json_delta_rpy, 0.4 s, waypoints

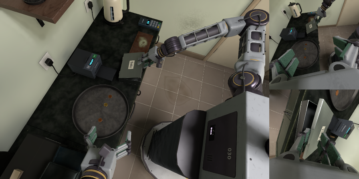R 507 -390 133, 58 11 -81, 79 14 59, 36. L 499 100 364, 7 -78 -62, -98 -18 11, 112. Camera 434 134 883, 8 -39 -92, -95 -32 6

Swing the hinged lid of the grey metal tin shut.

{"right": {"position": {"x": -10.9, "y": -2.4, "z": -35.7}, "rotation": {"roll": 0.7, "pitch": -2.9, "yaw": 0.2}}, "left": {"position": {"x": 0.3, "y": -0.1, "z": -0.1}}}
